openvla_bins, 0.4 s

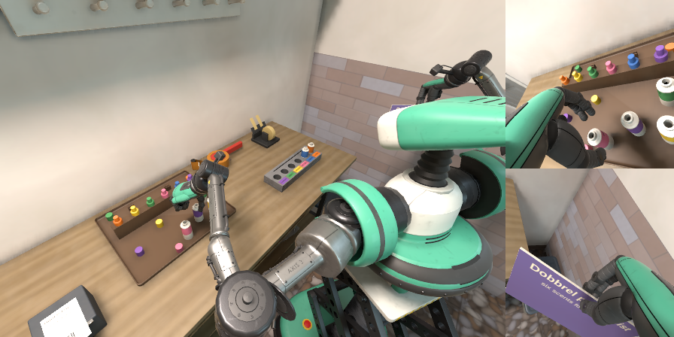R 676 -242 906, -1 77 63, -1 -63 77, 0, tips 15 39 124, 23 52 126, 5 52 125, -10 43 56, -22 42 51. L -207 127 755, -3 74 67, 98 17 -15, 51, tips 15 -14 124, 23 -80 126, 6 -79 125, -10 -40 66, -21 -39 60. Base. Camera 717, 2 -77 -63

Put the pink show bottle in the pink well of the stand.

128 128 128 128 128 128 0 128 128 128 128 128 128 128 128 128 128 128 128 128 128 128 112 154 130 128 127 127 134 128 128 128 128 128 128 128 128 128 128 128 128 128 128 128 128 128 128
